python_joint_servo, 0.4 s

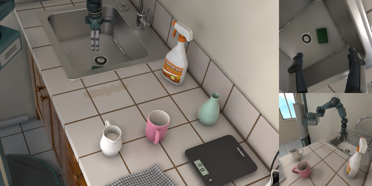R joints -2 39 62 87 -8 26 135, 503 -239 64, 3 -10 -99, -97 -26 0, 106, tips 0 -63 122, 10 62 123, -10 63 124. Torso joints 879. Camera -676 -718 1012, 70 15 -70, 32 -94 12
arm.servo_j([-0.039, 0.685, 1.081, 1.526, -0.142, 0.450, 2.358])
arm.gripper.move(0.106)
arm.move_thumb(0.000, -0.063, 0.122)
arm.move_index(0.010, 0.062, 0.123)
arm.move_middle(-0.010, 0.063, 0.124)
torso.move(0.879)

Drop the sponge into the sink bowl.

arm.servo_j([-0.088, 0.761, 0.837, 1.722, -0.127, 0.502, 2.312])
arm.move_thumb(0.000, -0.064, 0.122)
arm.move_index(0.010, 0.063, 0.124)
